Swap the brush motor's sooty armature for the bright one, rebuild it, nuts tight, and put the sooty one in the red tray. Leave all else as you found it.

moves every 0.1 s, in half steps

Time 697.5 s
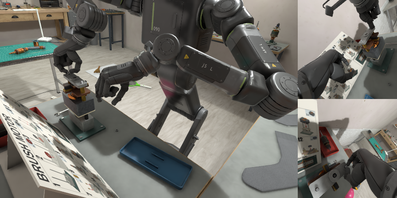C531 R432570402500600500403500524000t514535606i519554608m507545563r490543556l478541551e419493459 L473570363470595494594531517015t515474624i515432625m507456574r490460566l479461560e583552347

hold
Rt504509496i502492496
Rt499500500i500499500
Rt500499500i500501500
Rt500498500i499502500
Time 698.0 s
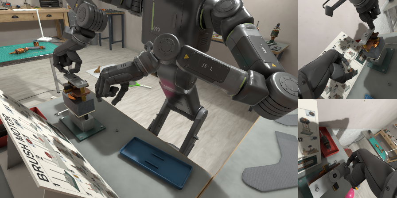C531 R432570402500600500403500524000t513535606i519554608m507545563r490543556l478541551e419493458 L473570363470595494594531517015t515474624i515432625m507456574r490460566l479461560e583552347

Rt501497500i500503500
Rt501497500i500503500
Rt501492500i498511499m500499504r500498503l500500502
Rt502495500i498509499m500500506r500497504l500499503
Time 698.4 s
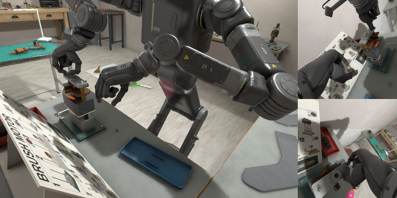C531 R432570401500600500403500524007t514530606i519560608m507544564r490543557l478541551e420494458 L473571363470595494594531517015t515474624i515432625m507456574r490460566l479461560e583551347

Rt503497500m500500506r500498507l501497504
Rm500500506l501498505
Rm500499505r500500504l500500503
Rl500500503
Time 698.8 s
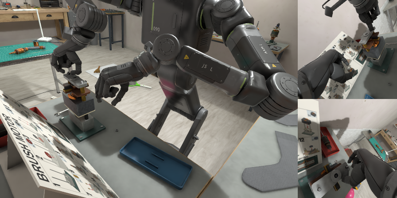C531 R432570401500600500403500524012t517527606i517566607m507544572r490540564l479539557e420493458 L473571363470595494594531517015t515474624i515432625m507456574r490460566l479461560e583551347

R501490504r500500502
R501476504
R500466502l500500501e503478508
R500462502e505478505
